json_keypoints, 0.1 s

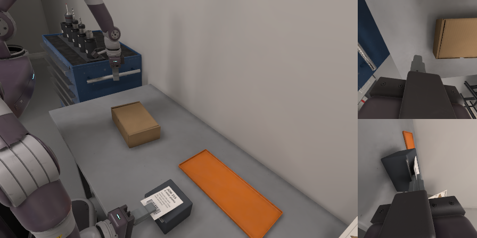R 460 -376 91, 92 35 -17, 16 6 98, 0. L 441 320 191, 1 -1 -100, 0 -100 1, 0. Base. Camera 375 -708 683, 32 74 -59, 94 -33 9
{"right": {"points": [349.7, -418.0, 112.0, 458.5, -376.6, 81.1, 461.8, -375.3, 101.1]}, "left": {"points": [439.9, 320.7, 311.1, 440.9, 310.0, 191.1, 440.8, 330.0, 191.0]}, "base": [0.0, 0.0, 0.000]}

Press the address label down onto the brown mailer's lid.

{"right": {"points": [349.3, -417.9, 112.1, 458.1, -376.6, 81.4, 461.4, -375.4, 101.1]}, "left": {"points": [439.6, 320.7, 311.2, 440.5, 310.0, 191.2, 440.5, 330.0, 191.1]}}
